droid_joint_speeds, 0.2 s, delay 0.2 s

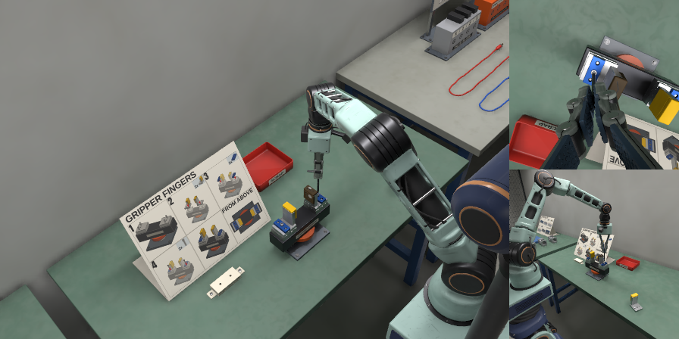R joints -25 36 -47 95 30 63 111, 537 -72 244, 0 1 -100, -62 79 1, 4. Torso joints 428. Base. Camera -176 749 1426, 53 -43 -73, -68 -73 -6

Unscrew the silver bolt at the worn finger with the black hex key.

[0.01, 0.03, 0.02, 0.04, 0.03, -0.06, -0.02, 1.00, 0.000, 0.000, 0.000, 0.00]
